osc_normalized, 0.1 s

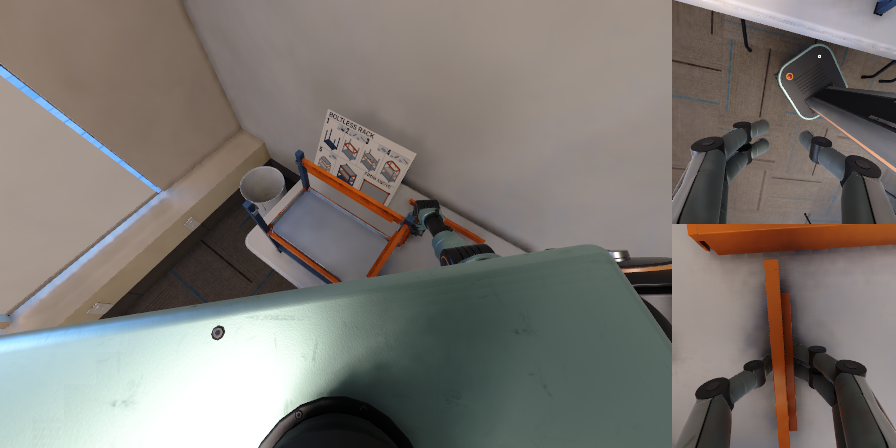R 451 -396 19, 12 -11 -99, -70 -71 0, 15, tips 0 -17 145, 12 15 146, -12 15 146. L 124 243 208, -3 -7 -100, -59 -81 8, 32, tips 0 25 145, 12 -24 147, -12 -24 146. Base. Camera 111 -9 929, 41 -6 -91, -15 -99 0

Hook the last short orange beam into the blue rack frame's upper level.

[0.000, -0.004, 0.027, 0.000, 0.000, 0.000, 0.99, 0.000, 0.000, 0.000, 0.000, 0.000, 0.000, 0.000, 0.000, 0.000, 0.000, 0.000, 0.000, 0.000, 0.000, 0.000, 0.49, 0.000, 0.000, 0.000, 0.000, 0.000, 0.000, 0.000, 0.000, 0.000, 0.000, 0.000, 0.000]
